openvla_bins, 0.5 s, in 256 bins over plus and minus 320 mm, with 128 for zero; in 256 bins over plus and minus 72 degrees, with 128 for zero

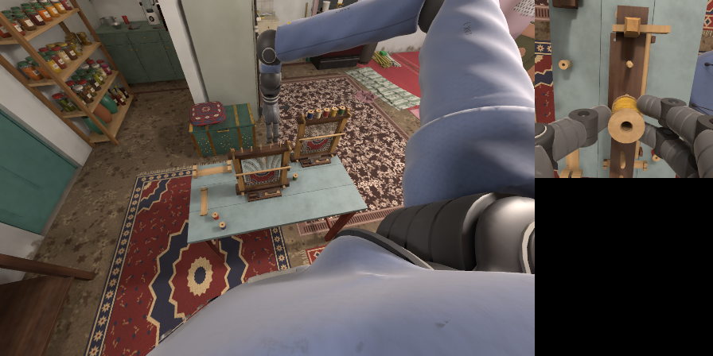R 13 -199 843, 1 59 81, 19 79 -58, 23, tips 0 -24 176, 15 22 178, -15 21 178. Base. Head -23 53. Camera 995, 0 -59 -81

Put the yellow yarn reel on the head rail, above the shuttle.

127 129 129 128 128 128 13 128 128 128 128 128 128 128 128 128 128 128 128 128 128
